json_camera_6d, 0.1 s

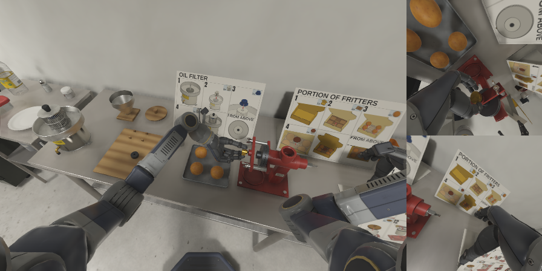R 476 104 507, 0 64 76, 42 -69 58, 96, tips 15 -12 123, 21 106 124, 4 106 125, -13 107 122, -28 104 102. L 147 58 654, 97 19 -16, -1 -62 -78, 32, tips 15 -24 124, 23 -70 125, 6 -70 125, -10 -41 64, -22 -39 59. Base. Head 0 50. Camera 1526, 0 -64 -77
{"right": {"position": [0.476, 0.104, 0.507], "rotation": [-0.906, -0.325, 0.271, 0.424, -0.692, 0.585], "gripper": 0.096, "thumb": [0.015, -0.012, 0.123], "index": [0.021, 0.106, 0.124], "middle": [0.004, 0.106, 0.125], "ring": [-0.013, 0.107, 0.122], "little": [-0.028, 0.104, 0.102]}, "left": {"position": [0.147, 0.058, 0.654], "rotation": [0.248, -0.758, 0.603, -0.005, -0.624, -0.782], "gripper": 0.032, "thumb": [0.015, -0.024, 0.124], "index": [0.023, -0.070, 0.125], "middle": [0.006, -0.070, 0.125], "ring": [-0.010, -0.041, 0.064], "little": [-0.022, -0.039, 0.059]}, "base": [0.000, 0.000, 0.000], "head": [0.002, 0.871]}

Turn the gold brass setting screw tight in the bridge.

{"right": {"position": [0.477, 0.104, 0.506], "rotation": [-0.906, -0.325, 0.271, 0.423, -0.692, 0.585], "gripper": 0.096, "thumb": [0.015, -0.012, 0.123], "index": [0.021, 0.106, 0.124], "middle": [0.004, 0.106, 0.125], "ring": [-0.013, 0.107, 0.122], "little": [-0.028, 0.104, 0.102]}, "left": {"position": [0.148, 0.058, 0.653], "rotation": [0.230, -0.446, 0.865, 0.094, -0.874, -0.476], "gripper": 0.022, "thumb": [0.015, -0.028, 0.124], "index": [0.023, -0.065, 0.125], "middle": [0.006, -0.066, 0.125], "ring": [-0.010, -0.041, 0.066], "little": [-0.021, -0.039, 0.060]}, "base": [0.000, 0.000, 0.000], "head": [0.002, 0.871]}
